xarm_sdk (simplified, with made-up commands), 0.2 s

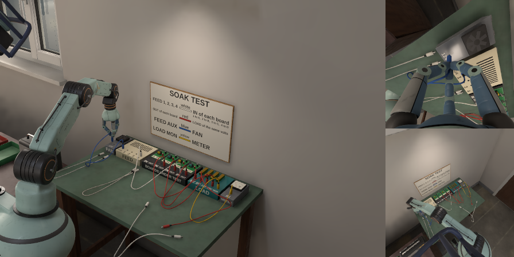R 594 251 111, 1 0 -100, 50 -86 1, 2, tips 0 -7 146, 7 5 147, -11 5 148. Base. Camera -757 -1201 1131, 74 51 -45, 58 -81 3
arm.set_servo_cartesian([594.4, 251.3, 111.4, 179.6, -0.3, 30.1])
arm.set_gripper_position(15)
arm.move_thumb(0.0, -7.0, 146.2)
arm.move_index(7.0, 4.9, 146.7)
arm.move_middle(-11.1, 5.2, 147.8)
base.move(0.0, 0.0, 0.0)

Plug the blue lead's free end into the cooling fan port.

arm.set_servo_cartesian([597.0, 251.3, 107.4, 179.6, -0.3, 30.1])
arm.set_gripper_position(0)
arm.move_thumb(0.0, -5.8, 145.7)
arm.move_index(5.2, 3.1, 145.4)
arm.move_middle(-5.2, 3.3, 145.3)
